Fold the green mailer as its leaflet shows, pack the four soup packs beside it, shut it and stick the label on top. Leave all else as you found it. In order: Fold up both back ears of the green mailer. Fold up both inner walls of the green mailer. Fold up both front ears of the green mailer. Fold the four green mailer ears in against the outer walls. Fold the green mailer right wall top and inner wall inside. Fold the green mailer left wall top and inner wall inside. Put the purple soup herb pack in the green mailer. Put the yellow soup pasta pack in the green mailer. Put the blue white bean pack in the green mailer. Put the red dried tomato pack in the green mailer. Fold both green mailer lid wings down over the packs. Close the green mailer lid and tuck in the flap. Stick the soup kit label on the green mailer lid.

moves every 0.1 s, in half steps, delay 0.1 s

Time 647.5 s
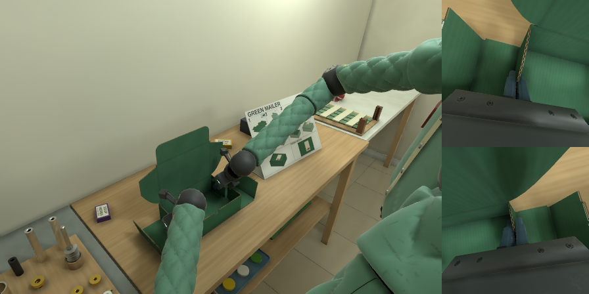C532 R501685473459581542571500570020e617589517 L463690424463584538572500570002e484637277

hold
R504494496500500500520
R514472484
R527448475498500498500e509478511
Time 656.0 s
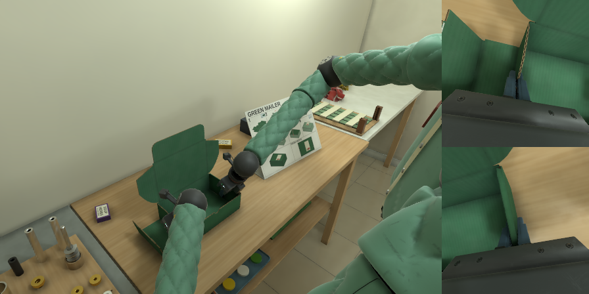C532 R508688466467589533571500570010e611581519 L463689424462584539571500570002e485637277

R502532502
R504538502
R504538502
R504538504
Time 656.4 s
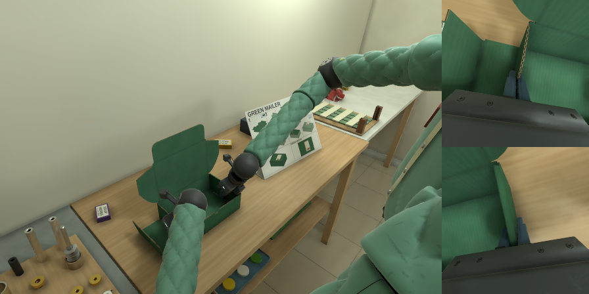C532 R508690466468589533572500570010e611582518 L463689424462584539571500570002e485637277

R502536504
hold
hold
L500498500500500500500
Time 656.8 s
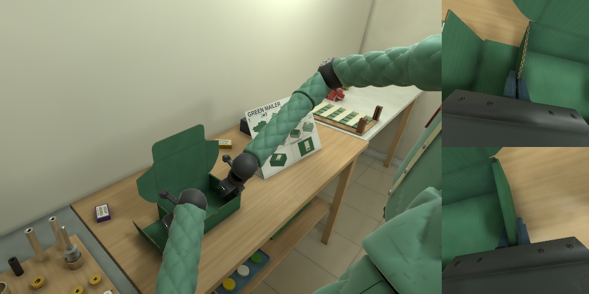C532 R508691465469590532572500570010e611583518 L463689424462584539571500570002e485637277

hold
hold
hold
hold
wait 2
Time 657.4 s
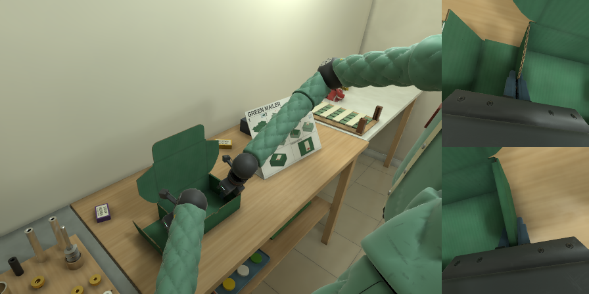C532 R508691465469590532572500570009e611583518 L463689424462584538571500570002e485638277

hold
L502498500500500500518
R503522506
R503514506 L504494498500500500534
R501504506 L513476486
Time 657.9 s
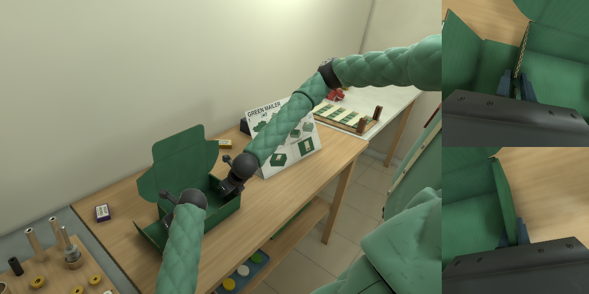C532 R508691465469590532572500570009e612583518 L463689424462584538571500570040e485638277

R500498504 L525450471500502498500
R500496504 L527422459497502490500
R502496500 L519408452494504481540e465460476
L491424459486506463540
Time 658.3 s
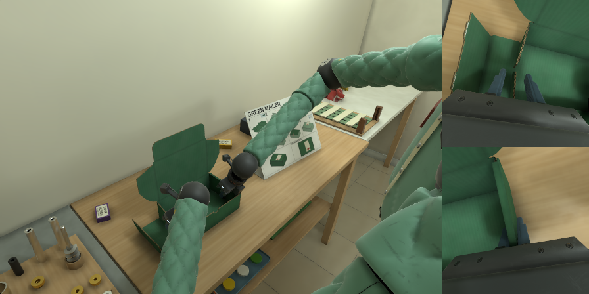C532 R508690466469589533572500569009e612583518 L467675417468587537572497569061e481633270

L462452470478508450540
L447470480475508442530
L450484484477508442500
L471530493483506458500
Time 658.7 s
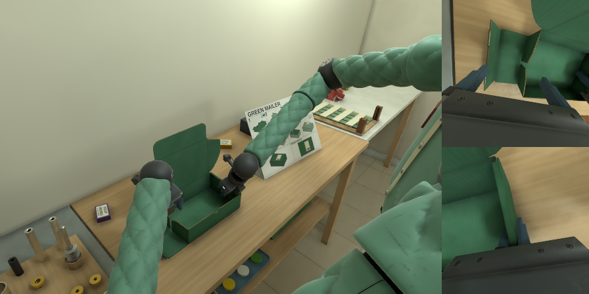C532 R508690466469589533572500569009e612583518 L458668411507597523571479567110e472624274

L494578503491504475500
L509582507
L507554505498500498500
L506524503
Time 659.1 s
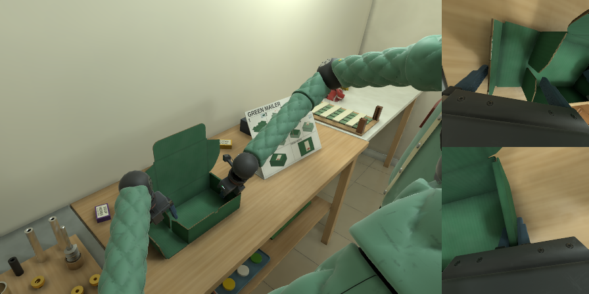C532 R508690466469589533572500569009e613583518 L457681413519596518570474567110e474627278

L502508500
hold
hold
L503514508
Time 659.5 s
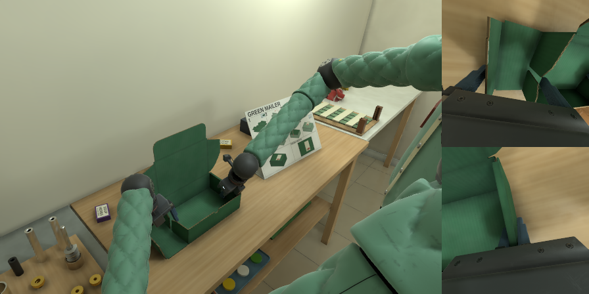C532 R508690466468589533572500569009e613583518 L458684413519597518570474567110e475628279

L504528516
L506526513
L507514509
L511506509
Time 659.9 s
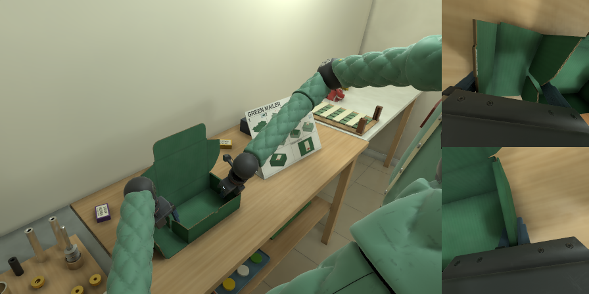C532 R508690466468589533572500569009e613583518 L458689416519597518570474567110e476630282

L513500509
L511492507
L509482505
L509468505
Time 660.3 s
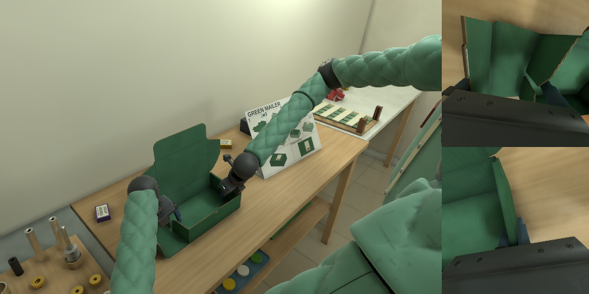C532 R508690466469589533572500569009e613583519 L460688417518597517570475567110e476631283

L511458509
L518452512
L522450516e490490519
L525452521
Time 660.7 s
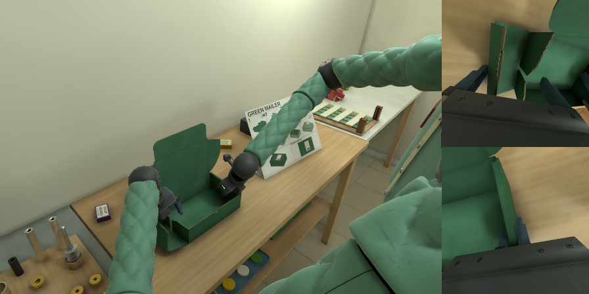C532 R509690466469589533572500569009e613583519 L462679419518597517570476567110e474628285

L522460520504500498500
L497476494505500495500
R498500498502498504500 L470492469507500493483
L461520460
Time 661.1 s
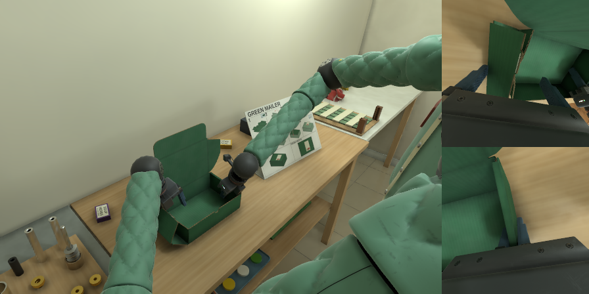C532 R508690466468589533572500569009e613583518 L461674419520596520569472567110e473627283

L472546469504500496500
L477556475
L482552480502500498500
L504536502504500498500
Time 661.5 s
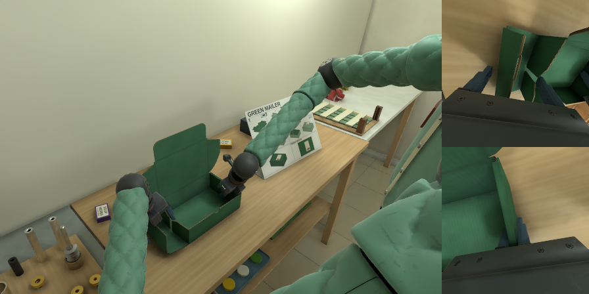C532 R508690466468589533572500570009e613583519 L456685413523595521568469566093e475629279

L527510523505500495500
L534476528507500493500
L529448525511498489500
L529434525518500482500
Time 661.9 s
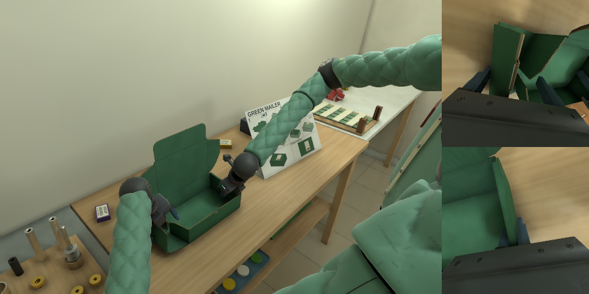C532 R508690466469589533572500570009e613583519 L461682418527592527566462565094e477631280

L534434528527500473500
L527446523531500468500
L522458518533500468500
L520474516527500473500
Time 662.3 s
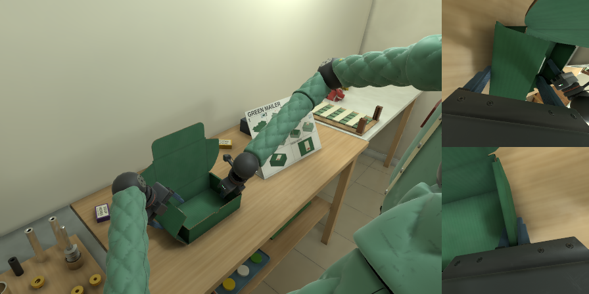C532 R508690466469589533572500570009e613583519 L466671423543580542557440556093e480633279

L518488516520500480475
L511496511511500489500
Le501502512
hold
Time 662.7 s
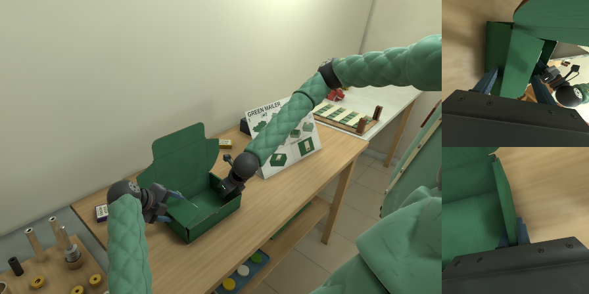C532 R508690466468589533572500570009e613583519 L468669425552568551549427547068e484638279

L502500498498500502500
L506512499486500516500
L506524503473500529496
L507526505466500534500
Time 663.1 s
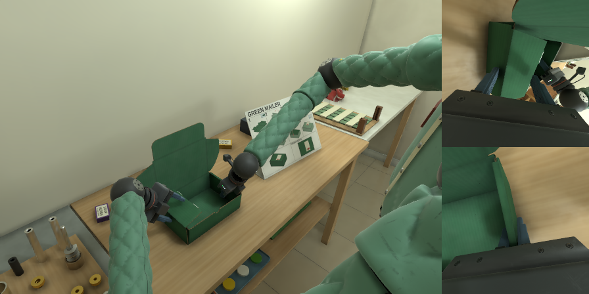C532 R508690466468589533572500570009e613582518 L469672426544578544556438554065e481635281

L506524503466500534500
L504524502470500534500
L502524498471500532494
L497526494469500532500
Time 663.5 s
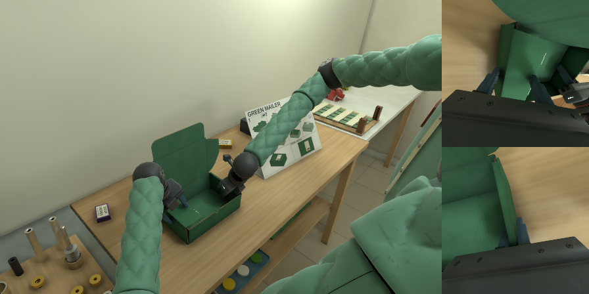C532 R508690466469589532572500570009e613582518 L469678426523595523568468566059e476631289

L495526493469500530490
L493524491469500532500
L490522487470500534486
L486524485478500533500
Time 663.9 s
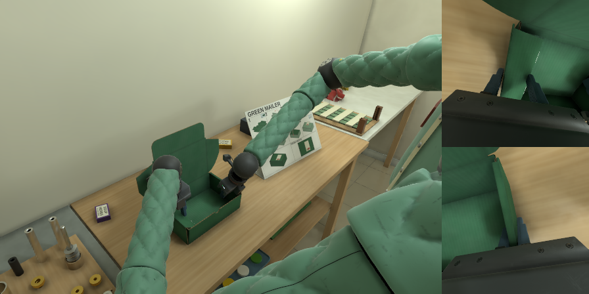C532 R508690466469589532572500570009e613582518 L467683425499600500571500570035e473627298

L486526487489502529497
L486522487509502525500
L487514491527504523490e501504456
L487506493537504522500
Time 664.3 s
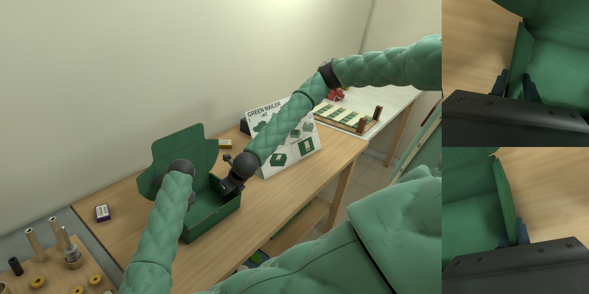C532 R508690466469589532572500570009e612582518 L465687424481598505571510570024e473627294

L490502499539504522490
L490502499536502518500
L494504503534502514492
L494504499519500510493
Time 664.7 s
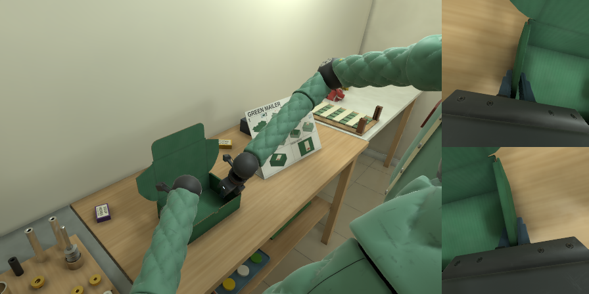C532 R508690466468589532572500570009e613583519 L464687424470590531572500570011e476630281

L498504498
L498514498
L498524496500500500497
R500498500 L497532494500500500506
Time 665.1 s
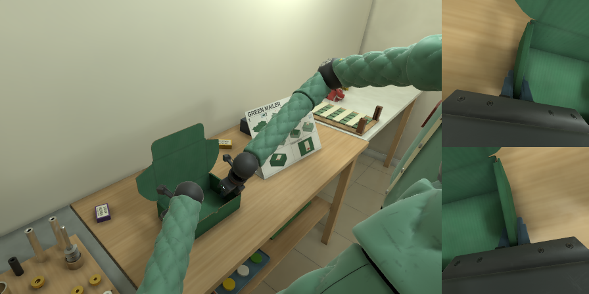C532 R508691466469589532572500570010e612583518 L463688425467588534572500570009e477631280

L497540494
L497538492
L495538493
hold
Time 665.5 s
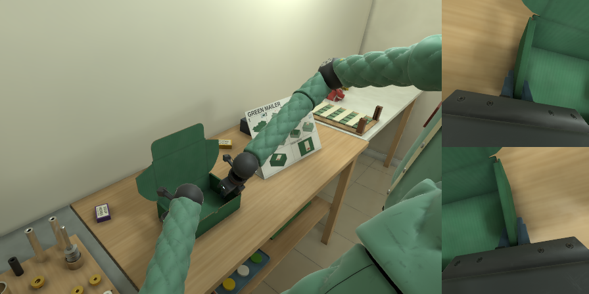C532 R508691466469589532572500570009e612583518 L463690424468589533572500570010e477631281

hold
L494530497
hold
hold
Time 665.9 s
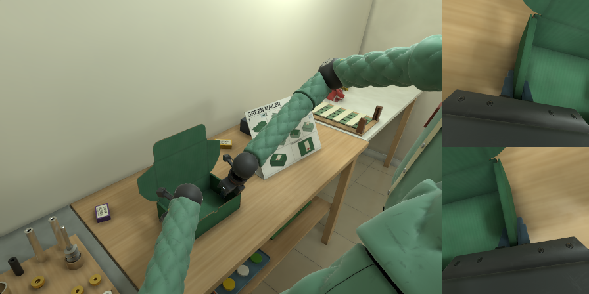C532 R508691466469589532572500570009e612583518 L464691424469589532572500570009e477631281

hold
L494512497e500500498
L494498497
L494494497
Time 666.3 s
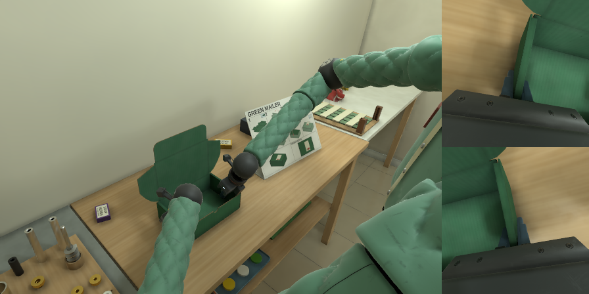C532 R508691466469589532572500570009e612583518 L463691424469589532572500570009e477631281

R502498500504500504517 L496494496504500504517
hold
hold
hold
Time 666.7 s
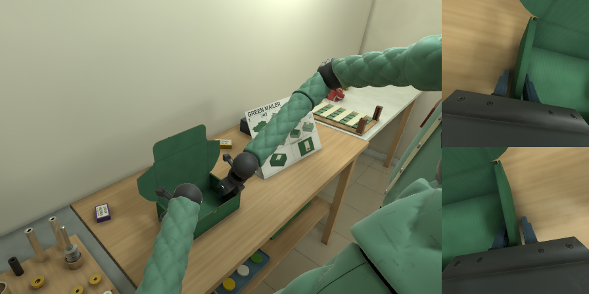C532 R508690466468589533572500569026e612583518 L463690424468589533572500570026e477630280

R504496496 L501496494
R513472486e500490504 L510470485
R521440475e505476509 L521440473
R530412464e512468513 L532414466
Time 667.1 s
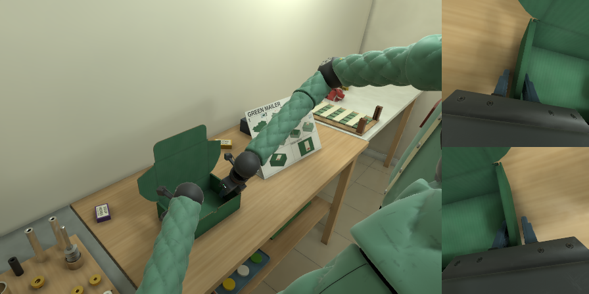C532 R510684464468588534572500569026e614580520 L465684422468588533572500570026e476629277

R538402459e516466514 L538402461
R534412464e510466513 L532412464
R527428469 L527426471
R523442475 L525442473
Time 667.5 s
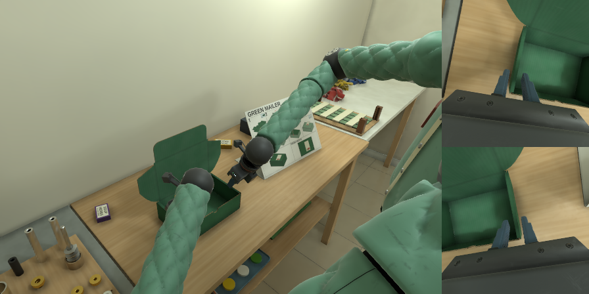C532 R517666457467588534572500570026e617573523 L472665414467588534572500570026e473624271

R522452477 L523452475
R516470482 L514470484
R507488491 L505488493
hold
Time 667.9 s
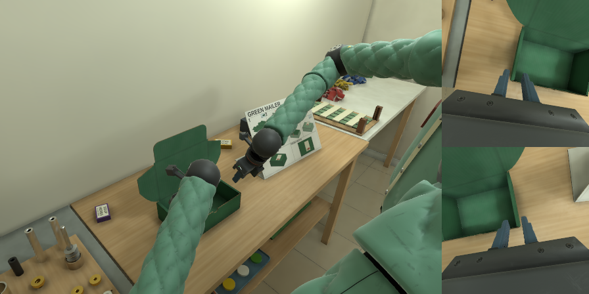C532 R521660454467588534572500570026e619571523 L475659411468588534572500570026e472623269

hold
hold
L502498498
R502498498
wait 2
B501497500
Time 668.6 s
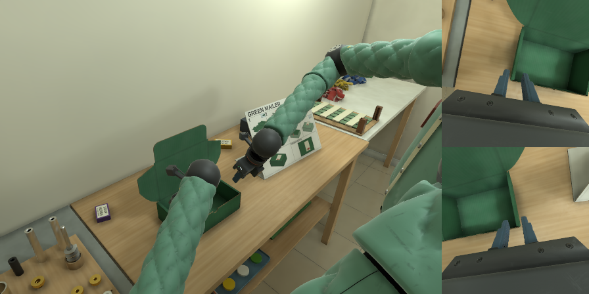C532 R520660454467588534572500570026e619571523 L475659411468588534572500570026e472623269

B504487500
B508474501
B511463501
R507502509 B514456501
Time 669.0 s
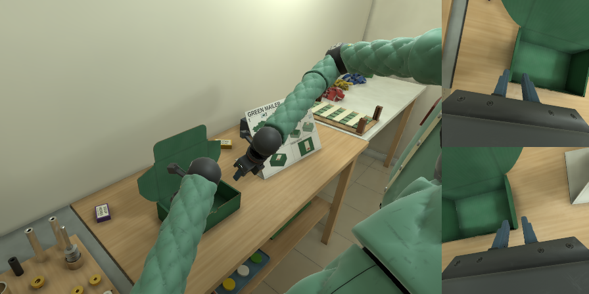C532 R522659460468588534572499570026e622571533 L477659417468588534572499570026e476623279

B514456500
R502498498 B512461500
B509471500
B505483500
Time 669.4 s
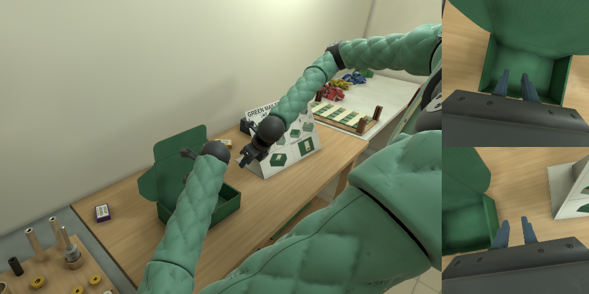C532 R528660480467588533572501570026e626572550 L483659437467589533571500570026e481623294

hold
hold
hold
hold
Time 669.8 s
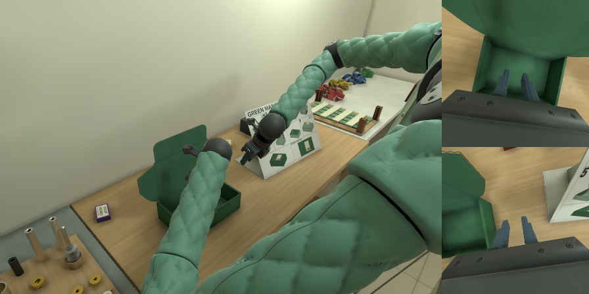C532 R529659480467588534572500570026e626572551 L483659437468588534571499570026e481623295

hold
hold
hold
hold
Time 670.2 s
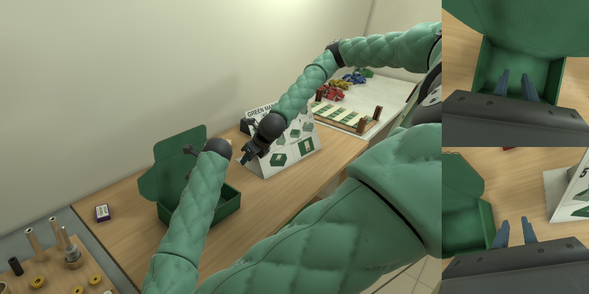C532 R529660481467588534572500570026e627572551 L483659439468588534572500570026e481623296

hold
R488472518500494496500 L467492478496504496500
R475446545497486492540 L433486458491506495536
R467426564495482489540e520426520 L407482442489510493500
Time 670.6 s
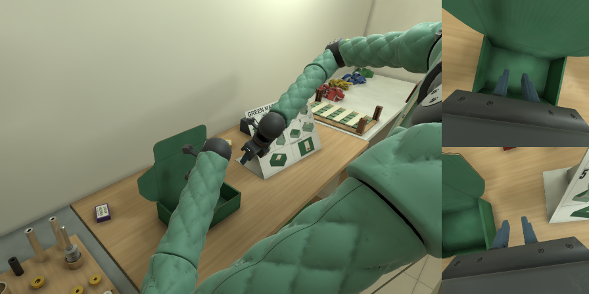C532 R527656484468589532569499572026e629566553 L479658436469590532573500569026e479619292

R464420571492478487540e518424516 L398484435487512491500
R460410575492476485523e514424513 L387478431487512489500
R460414575494478485500e507434509 L389478432487510489500
R458422585494476485500e503444506 L384478437485510490500
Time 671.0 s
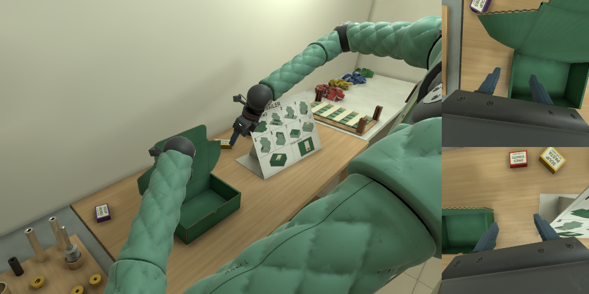C532 R520642497472593524558497581075e633554555 L460656424477593527578501563062e474609283

R458446589492476485500e496462502 L383482449485512490500
R457478602492476485500e490478501 L376486476485512490500
R464514605494476487500e475498497 L380494508485512492500
R478546603494476487500e477514497 L390510543485512492500
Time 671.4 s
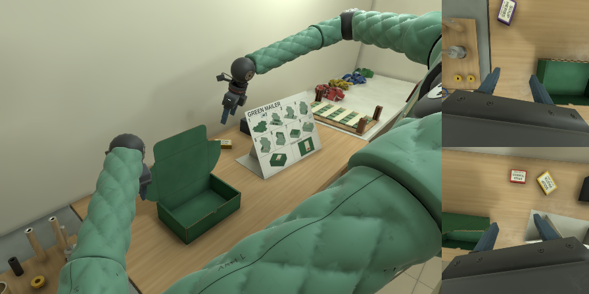C532 R510631517480597514543495590075e635544556 L434652414486597518583501556062e469598280

R491566600494476487500e473524495 L399524566485512492500
R503578596494476487500e471534493 L413538583485512492500
R508578590494476487500e471532493 L427546585485512494500
R514582589494476487500 L437564582487510493500
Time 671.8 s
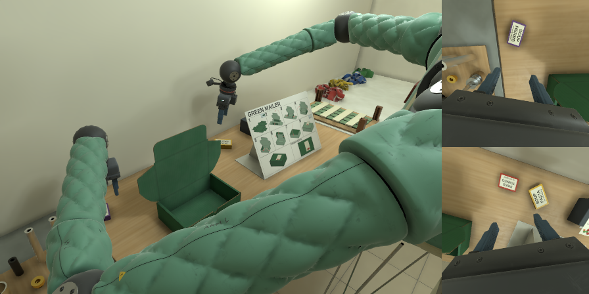C532 R506646541489599506523497597075e631549556 L409659428496600507588500547062e462598311

R512584585494478487500 L446576569489508495500
R506586572497482488500 L468564540494506499500
R507594558497484490500e441554481 L490552515
R505576530499490494500 L500528498
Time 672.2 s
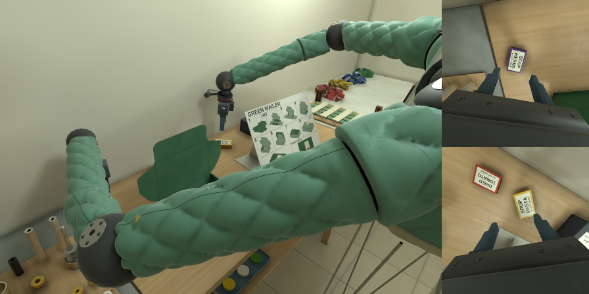C532 R508666559499600500508500600075e624558553 L399673440501600500591499542062e463601330

R503548508
R502522498
hold
hold
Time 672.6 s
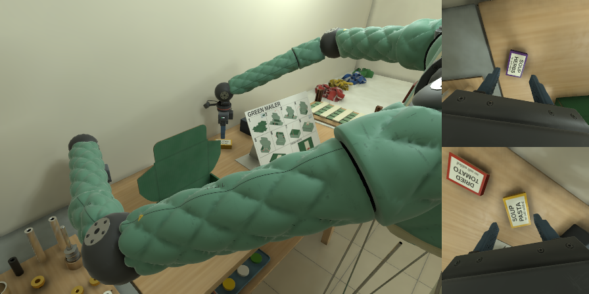C532 R509675562500600500505500600075e622561552 L399676440500600501591500542062e463601330

hold
hold
hold
R502494496
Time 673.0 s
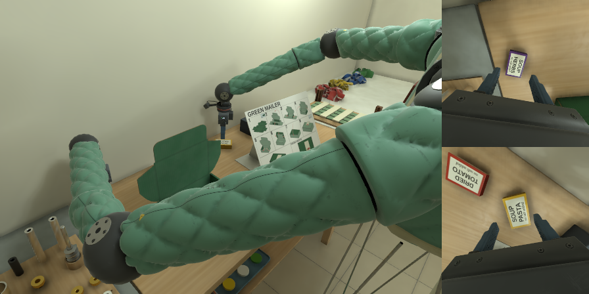C532 R508676562500600500505500600075e622562552 L399676440500600501591500542062e463601331

hold
R502494498
hold
hold
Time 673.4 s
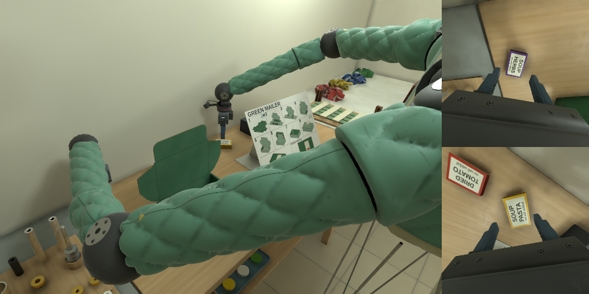C532 R508675562500600500505500600075e622561552 L399676440500600501591500542062e463601330

hold
R502520502 L500520500498500500500
R503544506 L502544500
R503562508e461544480 L502562500500500498500
R501562506e459544479 L502562500
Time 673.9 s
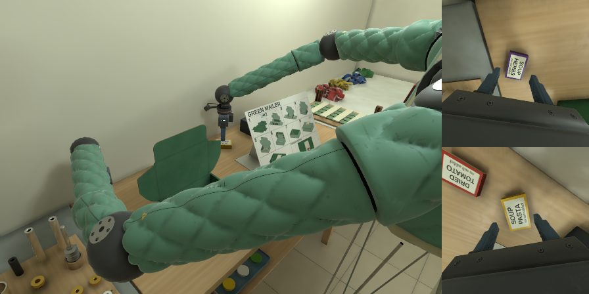C532 R509682563500600500505500600075e620566551 L399682440500600500591500542062e465604334

R502550500e463542480 L502550498
R502530498e470532483 L502530498
R502510498500500502500e475520489 L502512498
hold
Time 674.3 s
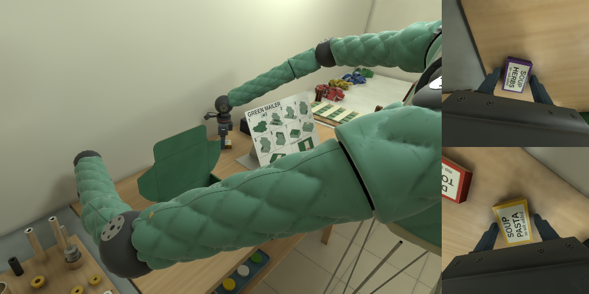C532 R509692564500600500505500600075e618570549 L399692441501600500591499542062e467606337

hold
R500496498500500500497 L502496496500500500497
R500498498
L500500498
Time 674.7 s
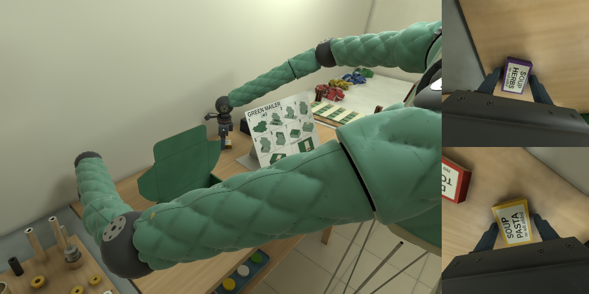C532 R509692564500600500505500600072e618570549 L399692440501600500591500542061e467607337

R502496496500500500497 L500498498500500500497
L502496498
R502496498502500500497 L502496498500500500497
hold
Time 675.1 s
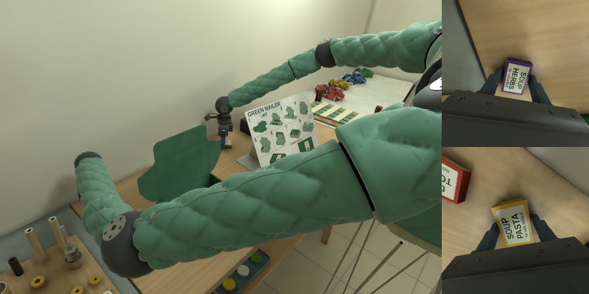C532 R509693564500600500505500600065e618570549 L399693441501600499591500542053e467607337

R500496498500500500497 L502498496500500500497
hold
R502496496500500500497 L502496498500500500497
R502496496
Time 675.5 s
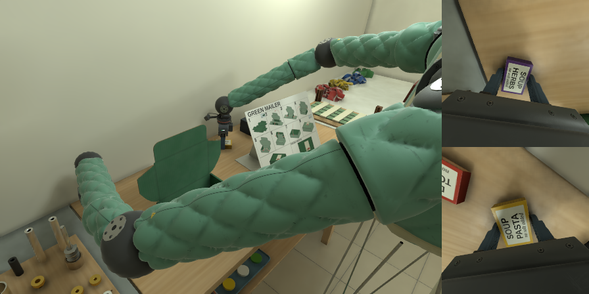C532 R509693564500600500505500600059e618570549 L399693440501600499591500542047e467607337

R502496498500500500497 L502496498500500502497
hold
R502496498500500500497 L500498496502498500497
hold
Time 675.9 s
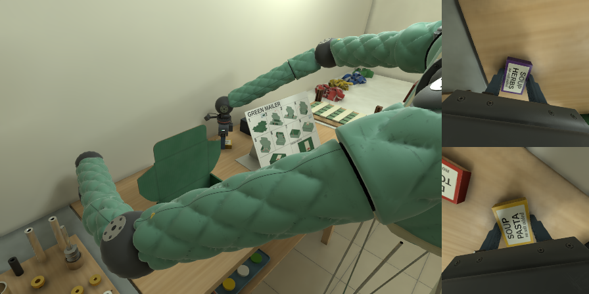C532 R509693564500600500505500600057e618570549 L399693441500600499591500542045e467607337

L502498498500500500500
L502498498
hold
hold
